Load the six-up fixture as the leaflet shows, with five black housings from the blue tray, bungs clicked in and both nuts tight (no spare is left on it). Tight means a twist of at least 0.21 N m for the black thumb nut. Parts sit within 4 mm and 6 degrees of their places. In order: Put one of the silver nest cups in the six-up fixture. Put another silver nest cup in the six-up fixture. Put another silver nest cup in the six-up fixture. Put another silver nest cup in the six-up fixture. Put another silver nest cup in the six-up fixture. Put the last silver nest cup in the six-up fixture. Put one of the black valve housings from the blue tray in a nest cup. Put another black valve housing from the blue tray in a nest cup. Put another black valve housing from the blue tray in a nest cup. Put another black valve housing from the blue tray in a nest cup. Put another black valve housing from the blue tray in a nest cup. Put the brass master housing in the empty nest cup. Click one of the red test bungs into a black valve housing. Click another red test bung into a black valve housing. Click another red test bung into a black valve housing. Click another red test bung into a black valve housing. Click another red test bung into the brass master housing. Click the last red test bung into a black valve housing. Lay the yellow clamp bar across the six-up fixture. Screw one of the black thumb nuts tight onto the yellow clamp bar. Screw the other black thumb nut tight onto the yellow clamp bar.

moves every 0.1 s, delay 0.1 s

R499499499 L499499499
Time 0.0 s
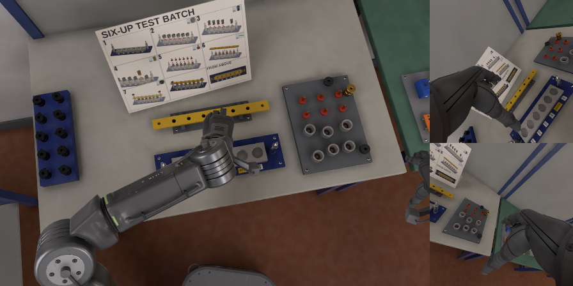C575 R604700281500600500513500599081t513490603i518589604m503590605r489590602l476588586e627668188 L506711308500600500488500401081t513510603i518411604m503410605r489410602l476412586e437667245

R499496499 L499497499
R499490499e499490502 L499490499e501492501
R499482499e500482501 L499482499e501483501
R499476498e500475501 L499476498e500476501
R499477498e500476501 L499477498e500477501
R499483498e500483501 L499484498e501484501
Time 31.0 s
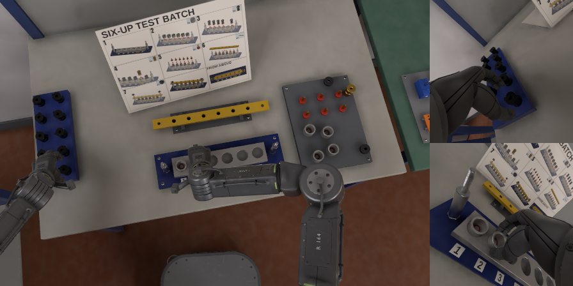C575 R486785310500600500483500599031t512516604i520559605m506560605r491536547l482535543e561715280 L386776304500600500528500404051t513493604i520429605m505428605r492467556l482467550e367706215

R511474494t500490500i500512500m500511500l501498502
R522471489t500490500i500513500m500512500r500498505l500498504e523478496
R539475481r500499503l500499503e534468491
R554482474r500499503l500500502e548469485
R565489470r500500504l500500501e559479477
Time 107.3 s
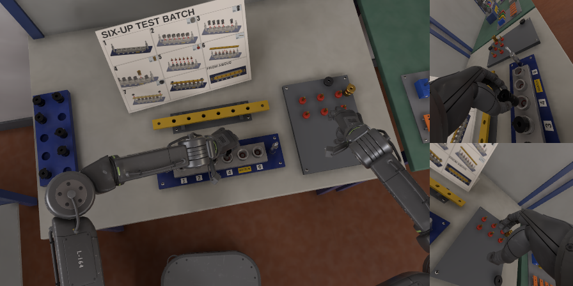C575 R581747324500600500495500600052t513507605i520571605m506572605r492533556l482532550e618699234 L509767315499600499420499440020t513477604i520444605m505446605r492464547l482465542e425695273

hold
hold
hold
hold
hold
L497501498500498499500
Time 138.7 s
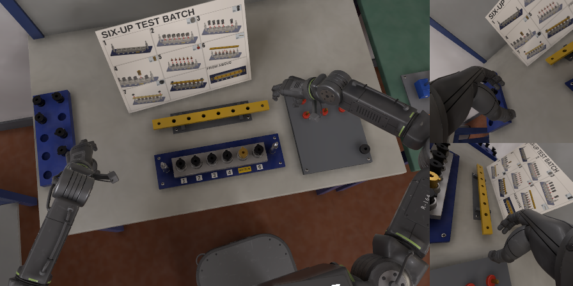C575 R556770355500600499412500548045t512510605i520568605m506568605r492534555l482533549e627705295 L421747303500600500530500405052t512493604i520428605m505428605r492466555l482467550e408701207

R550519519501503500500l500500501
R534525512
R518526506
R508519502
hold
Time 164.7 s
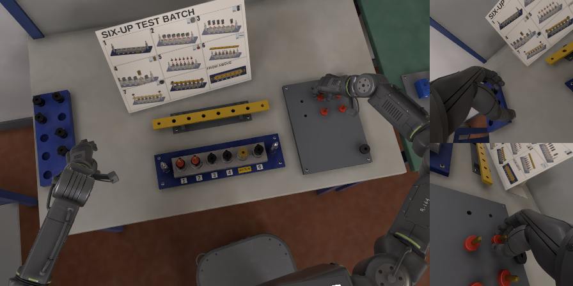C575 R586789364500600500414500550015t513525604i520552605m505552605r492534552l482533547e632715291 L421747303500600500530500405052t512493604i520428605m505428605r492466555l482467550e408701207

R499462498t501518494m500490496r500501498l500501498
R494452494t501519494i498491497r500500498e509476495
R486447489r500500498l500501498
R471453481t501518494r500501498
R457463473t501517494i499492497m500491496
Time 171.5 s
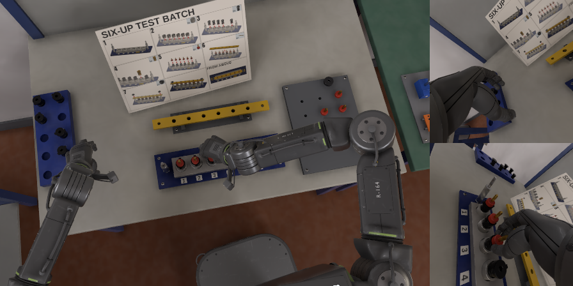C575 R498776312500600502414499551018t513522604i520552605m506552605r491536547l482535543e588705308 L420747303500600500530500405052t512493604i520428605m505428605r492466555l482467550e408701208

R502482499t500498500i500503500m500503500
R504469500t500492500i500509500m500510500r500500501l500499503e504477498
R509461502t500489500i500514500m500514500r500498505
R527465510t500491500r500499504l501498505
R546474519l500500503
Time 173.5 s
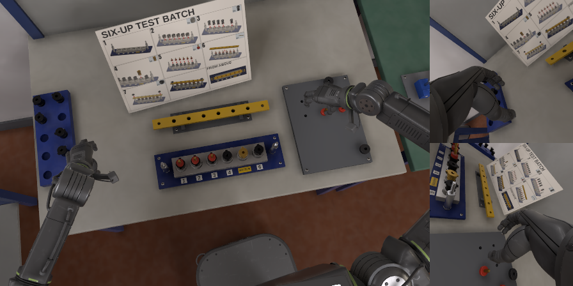C575 R580764347499600500414499551045t512510604i520568605m505568605r491534556l482533550e645703279 L421746303500600500530500405052t512493604i520428605m505428605r492466555l482467550e408701207

R535541514e497512503
R519542507e494510508
R509536502
R503524500
hold
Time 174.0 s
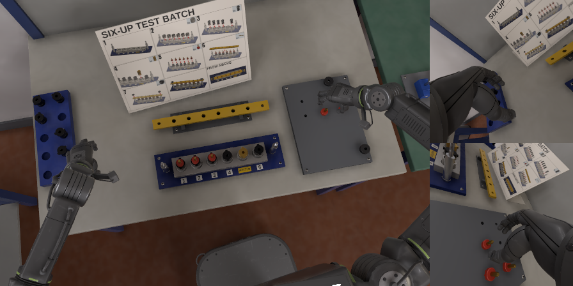C575 R589778351499600500414500551045t512510604i520568605m505568605r491534556l482533550e644706280 L421746303500600500530500405052t512493604i520428605m505428605r492466555l482467550e408701207

hold
hold
hold
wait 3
R499499498
hold
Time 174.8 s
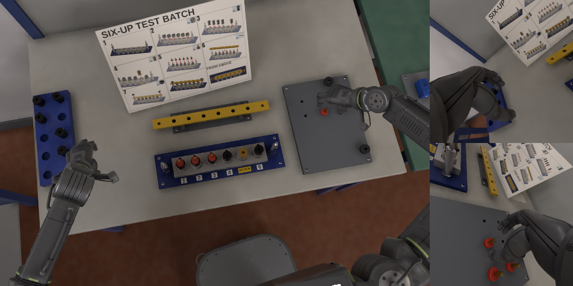C575 R589780351500600500414500551045t512510604i520568605m505568605r491534556l482533550e643707281 L421746303500600500530500405052t512493604i520428605m505428605r492466555l482467550e408701207

hold
hold
R499509500t500503500i500497500m500498500
R498519501t500509500i500492500m500492500
R498524501499500499500t500512500i500488500m500489500
R498524501t500512500i500488500m500489500
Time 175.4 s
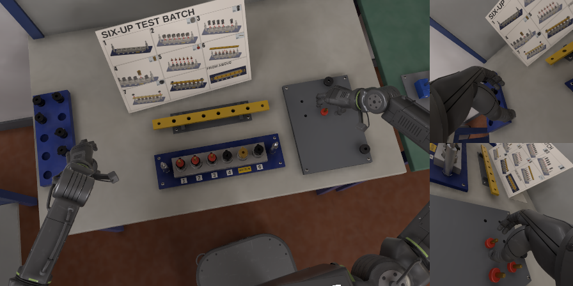C575 R589782351500600500414500551040t512513604i520565605m505566605r491534556l482533550e642708282 L421746303500600500530500405052t512493604i520428605m505428605r492466555l482467550e408701207

R499519500i500495500m500493500
R500513499t501506498i500497499m500497499r500500499l501500499
Rt501500500i500498500m500499500r501500500l501500500
R500503499t500501500i500499500
Rt501512497i499494499m500494499r500500499l500500499
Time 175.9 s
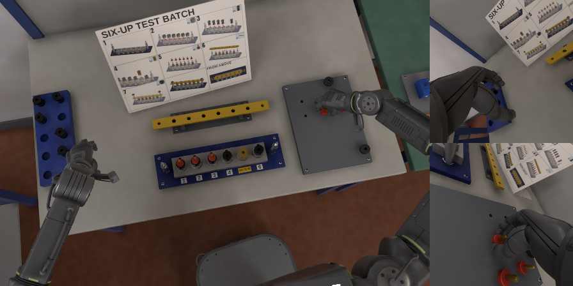C575 R588789352501600499414501551018t513524604i520555605m505555604r492534555l482533550e640711284 L421746303500600500530500405052t512493604i520428605m505428605r492466555l482467550e408701207

Rt502523492i498490497m499489496r499500497l500500498
Rt502526489i498488496m499488495
R501499499t502525489i498487495m499488494l501500498
R501493499t502526489i498486495m500487494r500500498l501500498
R500483499t502525489r500500498
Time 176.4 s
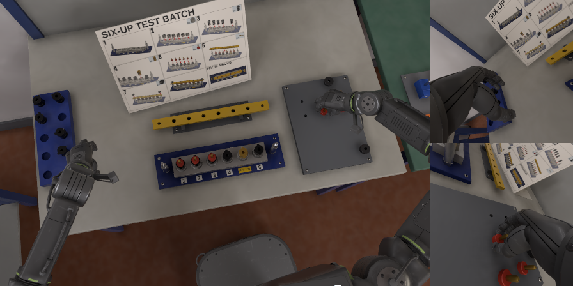C575 R588789352501600500414501551014t513527604i519553605m504554605r491534553l482533548e640711284 L421746303500600500530500405052t512493604i520428605m505428605r492466555l482467550e408701207

R500469499r500500498l500500498
R498457498e508484493
R491449494t502523490i499487496m500488495r500500498l500500498e507480492 Le500498500
R479445489t501523491r500501498
R463453481t501522491i498488496l500501498
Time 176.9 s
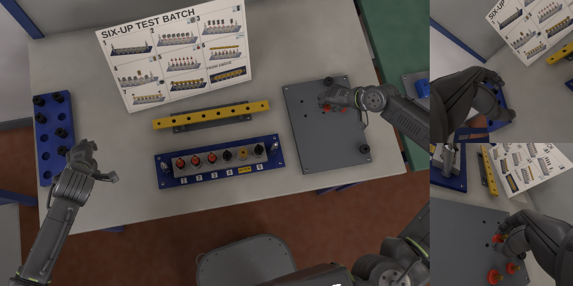C575 R588778351501600500414501551014t513527604i520553605m505554605r492533550l482533545e643707282 L421746303500600500530500405052t512493604i520428605m505428605r492466555l482467550e408701207

R449465474t501520492i498489496m499489495r500501498
R439478469t501518493i498491497m499490496e489486511
R434487466t501517494r500501499l500501499e482484517
R431492465t501516494i498492497m500491496e476484522
R431496465r500501499e469484526
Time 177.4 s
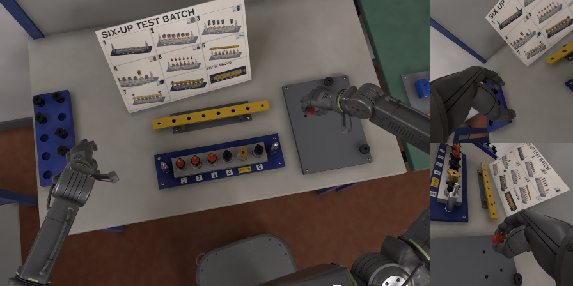C575 R566765341501600500414501551014t512526604i520552605m505554605r492535548l482534543e639699285 L421747303500600500530500405052t512493604i520428605m505428605r492466555l482467550e408701207

R431498464t502516495r500501499l500501500e464485528
R431499464t502519493i498491497m499490496e460487529
R431500464t503521492i498490496m499489495e454492530
R431502464t503523491i498489496e449496530
R431503464m500488495e447498528
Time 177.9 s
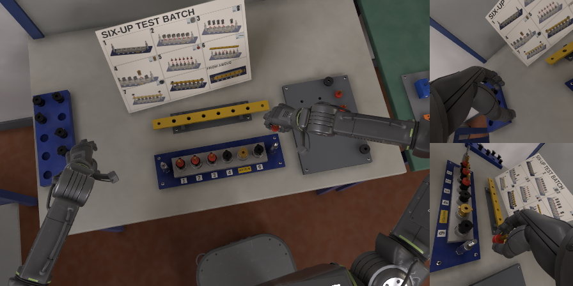C575 R541764329502600500414501551015t512526604i519552605m505554605r492536547l481535543e627694294 L421746303500600500530500405052t512493604i520428605m505428605r492466555l482467550e408701207

R433505465t503524490i499488496e444502526
R438507468e446506522
R446509472m499488495e450510518
R462513479e462513513
R477515487t502522492i498489496e475514508
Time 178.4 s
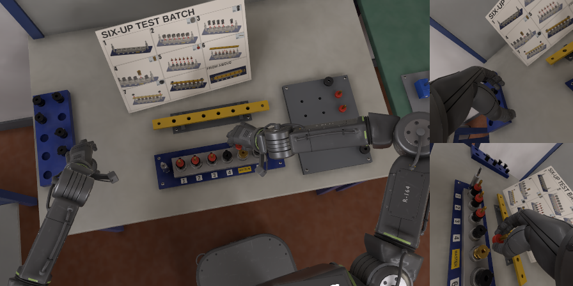C575 R516766317501600499414501551014t512526604i521552605m506554605r492536547l481535543e606695304 L421747303500600500530500405052t512493604i520428605m505428605r492466555l482467550e408701207

R489513493e487510504
Rt502520493i498490497m499489496
Rt502519493i498491497m499490496
R501500499t502518494i498492497
Rt502516494m500491496
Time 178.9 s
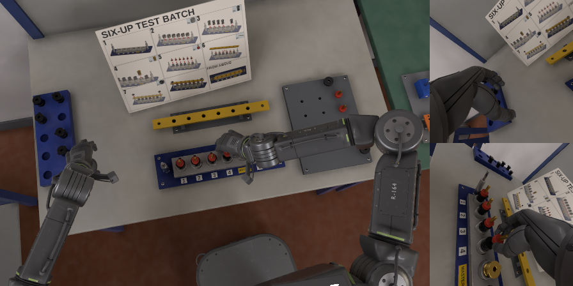C575 R509771314501600499414501551014t512526604i521552605m505554605r492536547l481535543e600698306 L421747303500600500530500405052t512493604i520428605m505428605r492466555l482467550e408702207

Rt502515495i498493497
hold
Rt502518494i498491497
R502500499t502522492i498489497m499489495
R503500500t502523491
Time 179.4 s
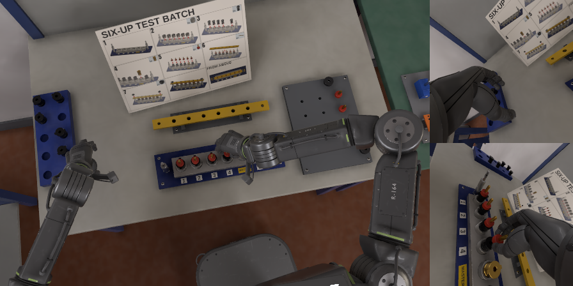C575 R509771314501600499414501551015t513526604i520552605m505553605r492536547l481535543e600699306 L421747303500600500530500405052t512493604i520428605m505428605r492466555l482467550e408702207

Ri498488496m500488495
Ri498489496m500489495
Rt502521492
R501499499t502520492i499490496m500490495
Rt502519493
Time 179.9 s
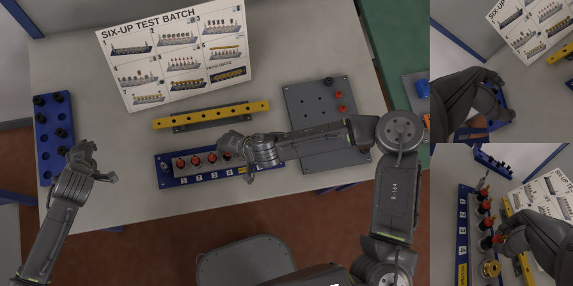C575 R510771314501600499414501551014t513526604i519553605m504553605r492536547l481535543e600699306 L421747303500600500530500405052t512493604i520428605m505428605r492466555l482467550e408702207

Ri499491497m500491496
R500500498501500501500t501519493
R499502497501500502500i498491497m499490496
R499502497
R500502498500500502500
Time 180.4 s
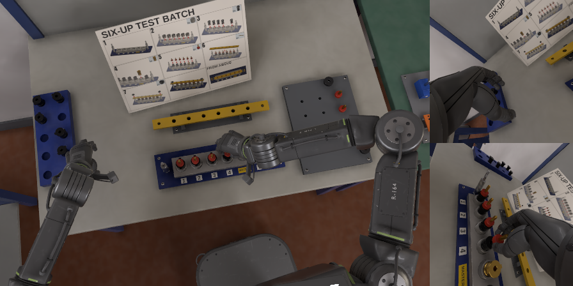C575 R510771314500600500414500551014t513526604i520553605m505553605r492536547l481535543e600700306 L421747303500600500530500405052t512493604i520428605m505428605r492466555l482467550e408702207

R500502498
R501504499
R501505499
R501506499
R501507499
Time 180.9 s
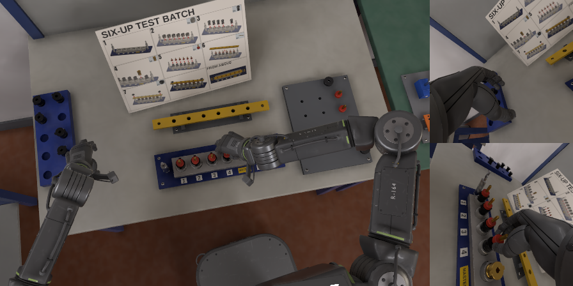C575 R509773313498600500414499551014t512526604i520553605m504553605r492536547l481535543e600701306 L421747303500600500530500405052t512493604i520428605m505428605r492466555l482467550e408702207

R501507499
R501507499
hold
hold
Rt502521492i499489496m500489495
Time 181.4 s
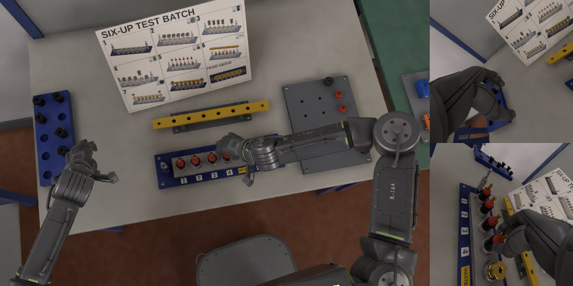C575 R509774313498600500414498551014t512526604i520552605m504553604r492536547l481535543e600702306 L421746303500600500530500405052t512493604i520428605m505428605r492466555l482467550e408702207

hold
hold
R501505499t502522491
R501507499t502523491
R501509500
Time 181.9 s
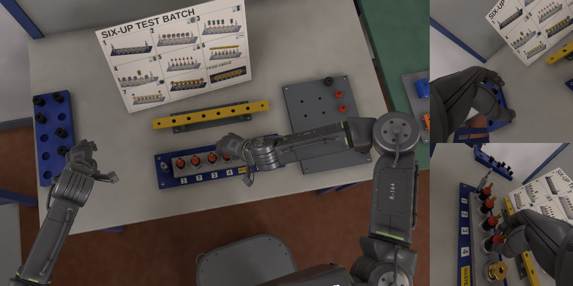C575 R509775313498600500414498551014t512526604i520552605m505553604r492536547l481535543e600703306 L421747303500600500530500405052t512493604i520428605m505428605r492466555l482467550e408702208

R501510500500500500500t502524490i497489496m500489496
hold
hold
Rt503525490
Rt503526489i499488495m500488495
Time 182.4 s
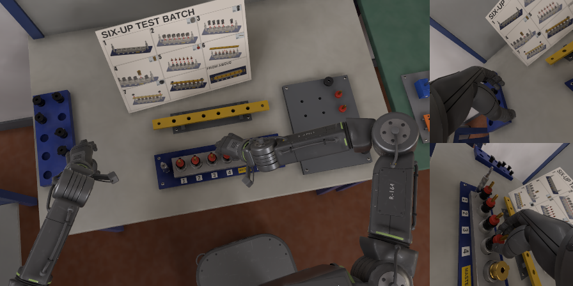C575 R509776313498600501414498550014t512526604i519552604m505553604r492536547l481535543e600704306 L421746303500600500530500405052t512493604i520428605m505428605r492466555l482467550e408702208

hold
hold
R501503499500500500500t501514496i499494498m500494498
R501500499t499500500i499500500m499500500
R501499499501499501500t500499500i499501500m500501500
R501498499t500499500i499502500m500502500
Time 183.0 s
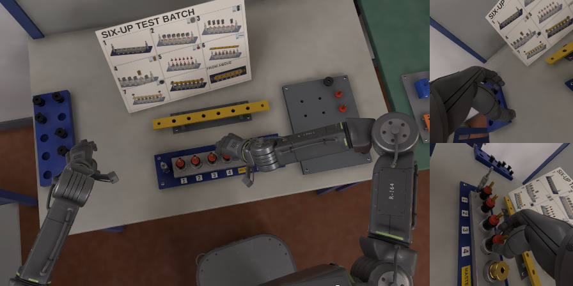C575 R509776313498600501414498550016t512524604i520552604m505553604r492536547l481535543e600704306 L421747303500600500530500405052t512493604i520428605m505428605r492466555l482467550e408702208

R501492498t500499500i500502500m500502500
R501483498500500500500t500498500i500503500m500503500
R502470499t501491500i500509501m500509501r500499503l501498502e503478498
R507462502t501488500i500513501m500512501l500499502e508470495
R523465512500499500500r500499506l500498505
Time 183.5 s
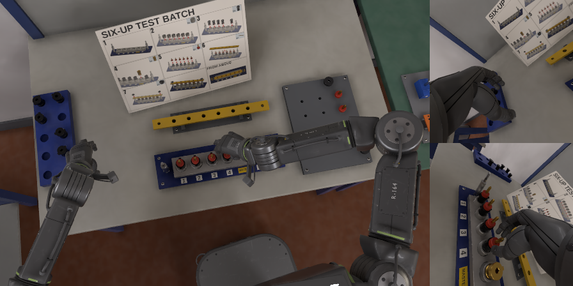C575 R509770313498600501413497550028t512519604i519559605m505560604r492535548l482534544e601701306 L421746303500600500530500405052t512493604i520428605m505428605r492466555l482467550e408702207

R540475522500498500500m501505500r500499504l500500503
R554484530m501502500r500500503
R561489535500497500500r500500502l500500501
R564493536500497500500l500500501e547494477
R565495537500497499500i501501500r500500502
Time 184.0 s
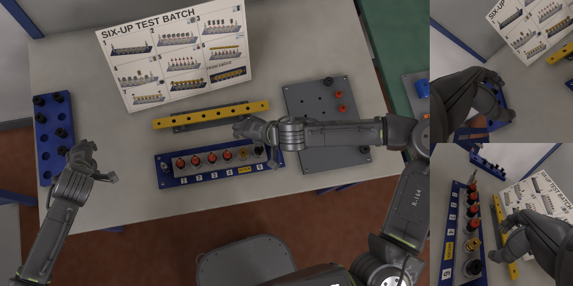C575 R526762323498600501412497548044t513511604i519567605m506568605r492535553l482533547e615694300 L421746303500600500530500405052t512493604i520428605m505428605r492466555l482467550e408702207

R565496537500497499500r500499502l501499502
R565497537500497499500
R565498537500496499500
R565499536500496499500l500500501
R565500536500496500500
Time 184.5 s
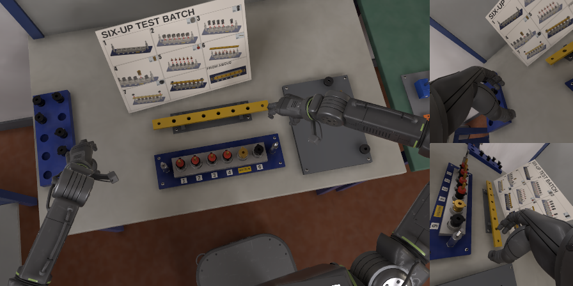C575 R551761338498600501410498544045t513510604i520568605m506568605r492534556l482532550e632695290 L421746303500600500530500405052t512493604i520428605m505428605r492466555l482467550e408701207

R565501536500496500500e516512487
R565502536500496499500
R564502536501496499500
R564504537501496499500
R564507536
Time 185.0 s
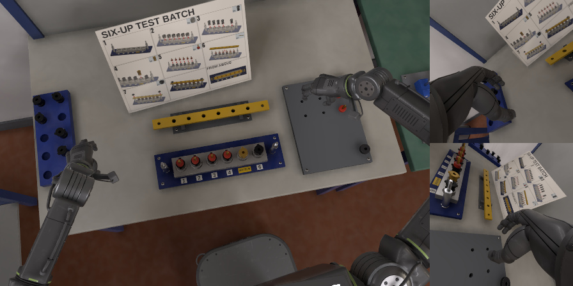C575 R576761352499600500408499539045t513510604i520568605m506568605r492533556l482533550e639701285 L421746303500600500530500405052t512493604i520428605m505428605r492466555l482467550e408701207

R562514535500497499500
R558522533500497499500
R544532525501497499500e481516518
R529540516501498499500
R515540508501498499500
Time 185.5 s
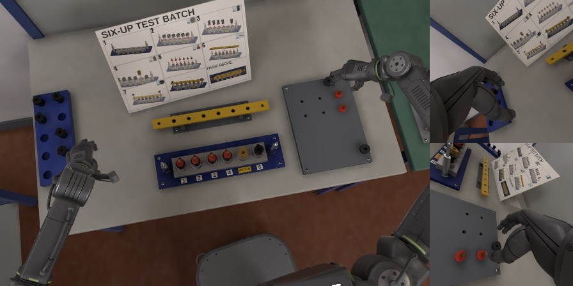C575 R599769365499600500406499535045t513510604i520568605m506568605r492533556l482533550e636707288 L421746303500600500530500405052t512493604i520428605m505428605r492466555l482467550e408701207

R506535502
R502523500
hold
hold
R500501499
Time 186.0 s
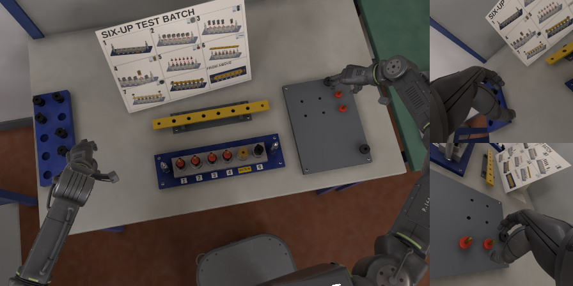C575 R601780367499600500406499534045t513510604i520568605m506568605r492533556l482533550e632713292 L421746303500600500530500405052t512493604i520428605m505428605r492466555l482467550e408701207

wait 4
R499499498
hold
R499499498
hold
hold
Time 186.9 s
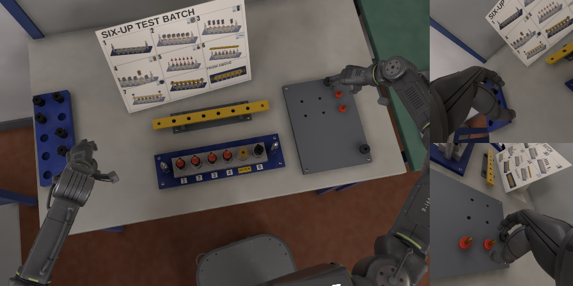C575 R601780367500600500406500534045t513510604i520568605m506568605r492533556l482533550e632713291 L421746303500600500530500405052t512493604i520428605m505428605r492466555l482467550e408701207

R500508499t500503500i500497500m500498500
R500517499500501500500t500509500i500491500m500492500
R500523499t500512500i500488500m500488500
R500523499t500511500i500488500m500488500
R500518499t500510500i500494500m500493500
R501513498t500502500i499495500m500495500
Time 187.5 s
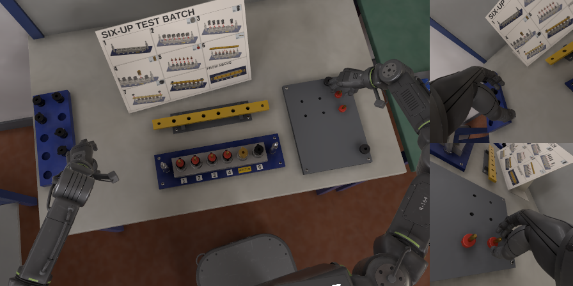C575 R601786367500600500406500535024t513521604i520557606m506557605r492533556l482533550e630716292 L421746303500600500530500405052t512493604i520428605m505428605r492466555l482467550e408701207

Rt500502500
Rt501504499i499496499m500498499
R500501499t502516495i499492497m499494497r500500498l500500498
Rt503526489i498487495m499489495l501500498
Rt503527488i498487495m499489495r500500497
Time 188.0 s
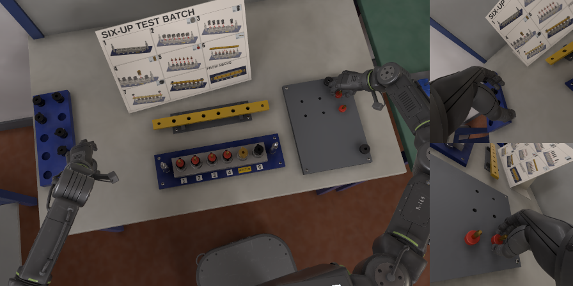C575 R601789367500600500406500535016t513524604i520553605m505553604r492533555l482533550e629718293 L421746303500600500530500405052t512493604i520428605m505428605r492466555l482467550e408701207

R500499499t503527489i498485495m500488495l501500498
R500493499t503526489r500500498
R500484499r500500498l500500498
R500471499t503523490i497487495m499489495r500500498l500500498
R499459498500501500500t503520492i497489496m499490496r500500498
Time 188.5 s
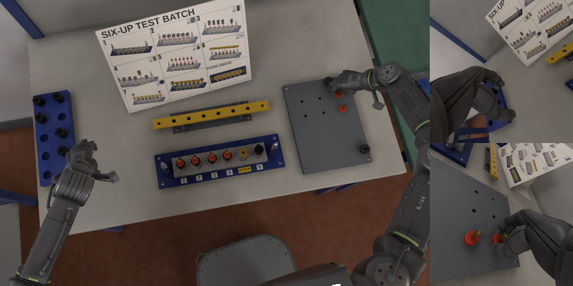C575 R601788367500600500406500535014t512526604i521552605m506553605r492533552l483533547e630717292 L421747303500600500530500405052t512493604i520428605m505428605r492466555l482467550e408701207

R491449495t503518494i498490497m499491497r500500498l500500498
R480445492500502500500t503516495m499492497r500500498
R463453487500503500500i499490497r500501498l500501498
R448464482500503500500t503515495i498491497m499493497
R437477478500503500500t502514496i498492498m500494498
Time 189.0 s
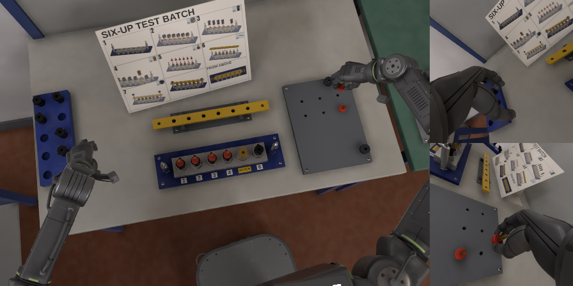C575 R594769365500600500407500537015t512525604i521552606m505552605r492534549l482533544e636707288 L421746303500600500530500405052t512493604i520428605m505428605r492466555l482467550e408701207

R432485475499504500500t502513496i498492497m500495498r499501499l500501499e494485504
R430491473500504501500t502514496e490485508
R430494470500504501500e487486510
R432496466500503501500t502515495m500494497r500501499l500501500e485486511
R434498462500503501500t502517494i498491497m500493497e481485513
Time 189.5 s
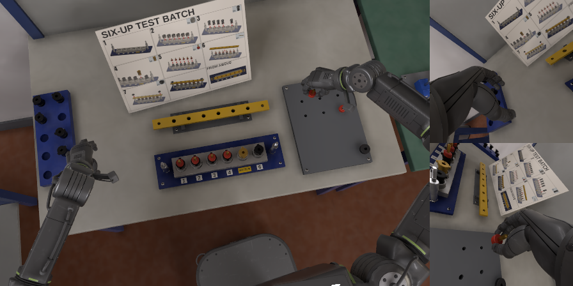C575 R570764357501600500409501542015t512525604i520553605m505552605r491535548l482534543e634703290 L421746303500600500530500405052t512493604i520428605m505428605r492466555l482467550e408701207

R436499458500503501500t502518494i498490497r500501499e481484512
R439499454500504501500t503519493i498489496m500492497e477481513
R443500450499504501500t503520493
R446502446499504501500
R448503445499503501500
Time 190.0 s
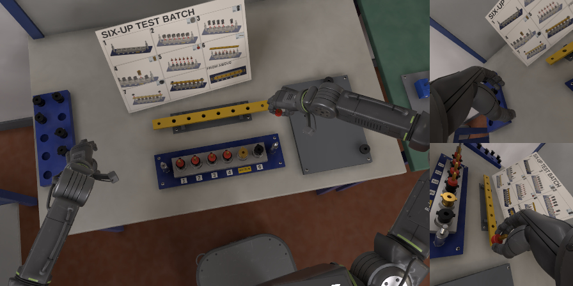C575 R545764341501600501411500546015t513525604i520553605m506552605r492536547l482535543e626696295 L421747303500600500530500405052t512493604i520428605m505428605r492466555l482467550e408701207

R450505445500503501500
R455506449500503501500t502518494i498490497
R461509456
R472512468500502501500t502517494m499493497
R483515480t502516495i499490497
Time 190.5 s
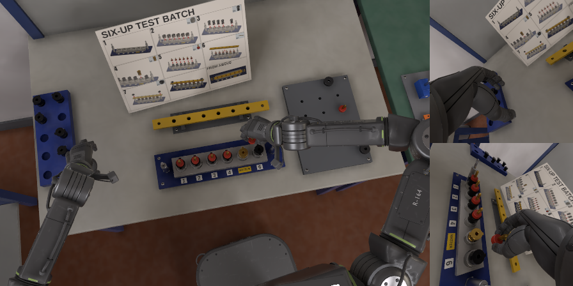C575 R526766321501600500413500549015t513525604i520553605m506552605r492536547l482535543e616695300 L421747303500600500530500405052t512493604i520428605m505428605r492466555l482467550e408701207

R493512489i499491497e489507505
R498507495t502515495m500494497
hold
hold
hold
